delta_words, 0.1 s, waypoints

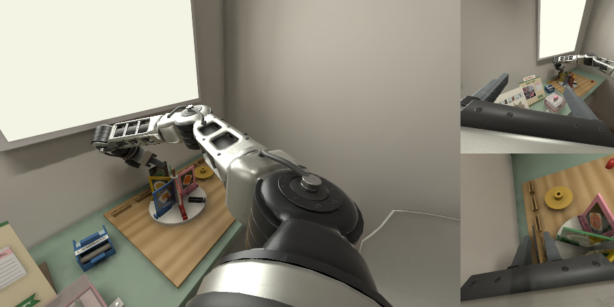R -274 353 576, 35 74 57, 82 5 -57, 26. L -329 34 -229, -30 11 95, 94 22 27, 110. Base. Head -70 28. Camera 473, 0 47 88, 100 0 0

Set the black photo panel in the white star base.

R down 14 away 2 ccw 1 L right 0 cw 1 B500500500 E501500
